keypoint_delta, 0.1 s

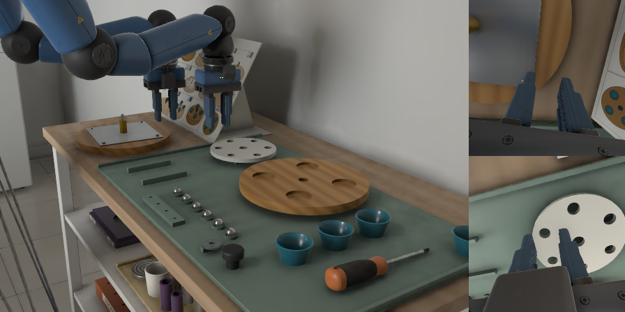R -37 340 1190, -1 100 0, 88 1 48, 30. L -175 359 1312, -1 100 1, 91 0 40, 29. Base. Camera 429, 0 34 94, 100 0 0

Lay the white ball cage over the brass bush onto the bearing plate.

R552505473507501493498500507 L546500470498501507507501490 B500500500
